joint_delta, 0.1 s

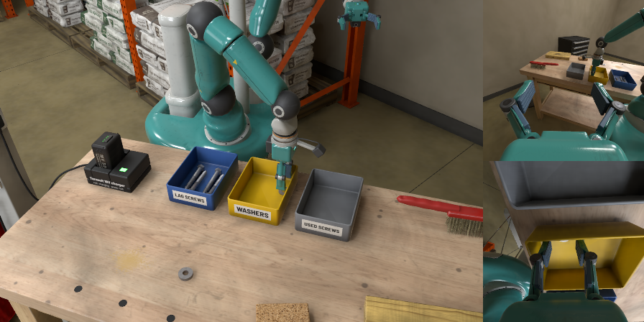R joints 28 3 121 -24 49 168, 335 -402 948, -1 0 -100, -1 -100 0, 44. L joints 13 3 121 74 73 54, 433 110 1190, 30 -95 -7, -95 -30 1, 96. Torso joints 524. Camera 608 -1345 1771, -31 73 -61, 93 35 -5

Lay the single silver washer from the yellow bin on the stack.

R514523518486456509500
